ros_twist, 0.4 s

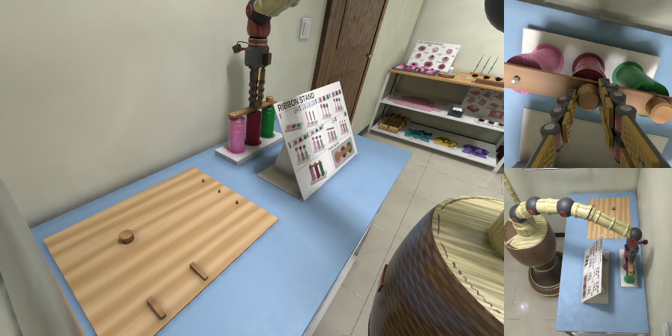R 764 -326 979, 0 0 -100, 14 -99 0, 27. Base. Camera 288 416 1262, 44 -70 -55, -83 -56 5

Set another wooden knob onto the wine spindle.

twist: {linear: {x: 0.001, y: 0.000, z: -0.002}, angular: {x: 0.00, y: 0.01, z: -0.59}}
gripper: {position: 0.038}
cmd_vel: {linear: {x: 0.000, y: 0.000}, angular: {z: 0.000}}
